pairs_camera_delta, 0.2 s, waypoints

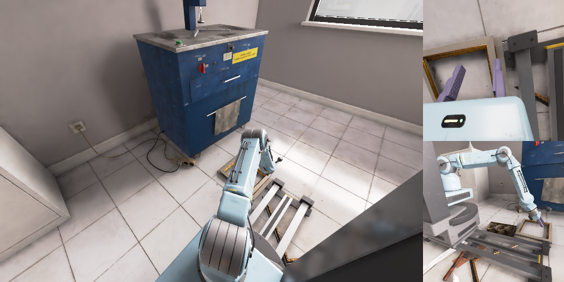R 405 207 1106, 41 34 85, 69 49 -53, 54. Base. Camera 1044, 0 -74 -67

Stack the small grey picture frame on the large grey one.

position x=-4 y=-10 z=-16 rotation rx=-0.3 ry=+0.4 rz=+0.4 grip=-1 | base forward=+0 left=+1 turn_left=+0.0
